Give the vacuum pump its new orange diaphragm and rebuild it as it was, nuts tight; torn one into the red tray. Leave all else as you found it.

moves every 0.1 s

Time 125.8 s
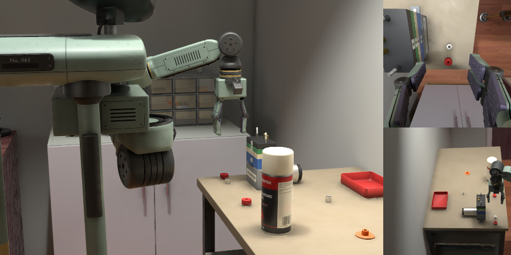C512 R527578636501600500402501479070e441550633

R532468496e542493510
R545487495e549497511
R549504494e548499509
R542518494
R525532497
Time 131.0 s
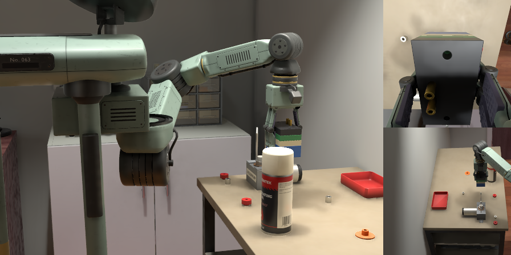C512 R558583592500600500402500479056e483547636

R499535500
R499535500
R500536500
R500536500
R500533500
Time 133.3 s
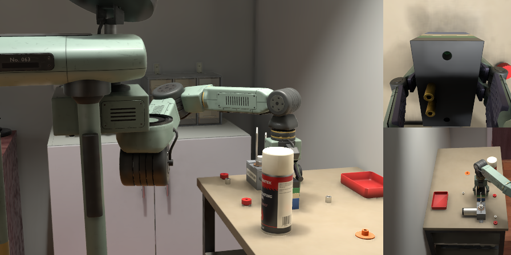C512 R558616592500600500402500479073e483562642

R500476500
R499467500500500500461
R499457501
R496453504
R487463516
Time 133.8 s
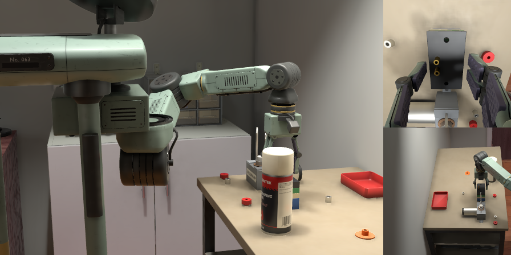C512 R558597593501600500402501479059e482554639

R476478529
R469490537
R467497540e451502500
R466500540e448497495
R465500540e452502494
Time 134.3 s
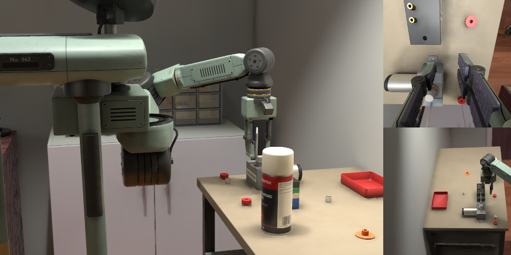C512 R542591611501600500402501479033e460554639

R465500541e454502491
R471501540e461498489
R489501535e483497494
R512502526e510498502
R531504518e529495506
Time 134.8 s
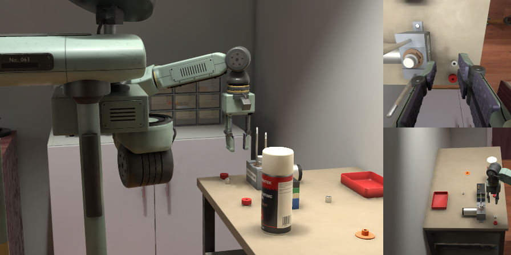C512 R533591630501600499402501479033e446555636

R538504511e537496507
R536506507e535498506
R531509505
R518513503
R508516500
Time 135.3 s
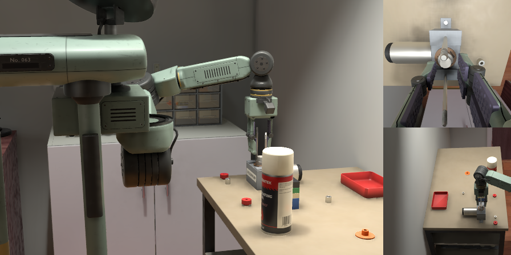C512 R549595634500600500402500479033e461555639

R502514499
R500510499
hold
R500501500
hold
R501500500500500500467
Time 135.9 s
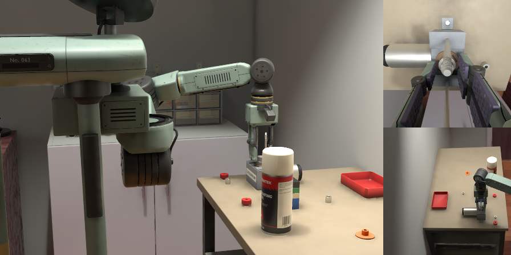C512 R549600634500600500402500479033e461557640

hold
R500500500
hold
hold
hold
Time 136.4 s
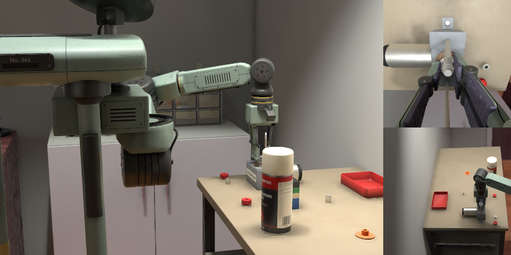C512 R549600634500600500402500478019e461557640

hold
hold
hold
hold
R500498500
R500496500
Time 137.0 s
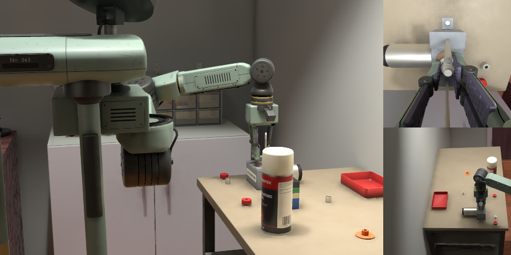C512 R549600634500600500402500478018e461557640

hold
hold
R500492500
R500488500
R500487500
